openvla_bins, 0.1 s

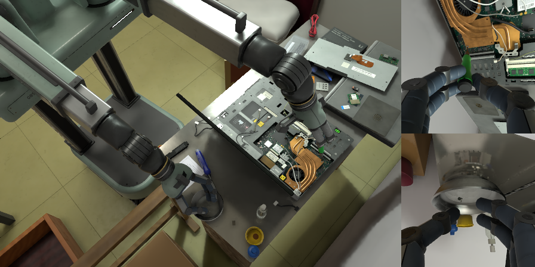R 16 189 802, 68 62 39, 50 -78 38, 20, tips 0 -19 146, 12 18 147, -12 18 147. L 302 5 761, 50 52 69, -31 -64 70, 6, tips 0 11 145, 12 -11 146, -12 -13 146. Camera 828, -10 -48 -87

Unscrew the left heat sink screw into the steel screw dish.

128 128 128 128 128 128 40 128 128 128 128 128 128 128 128 128 129 128 128 142 156 160 0 128 128 128 128 128 128 128 128 128
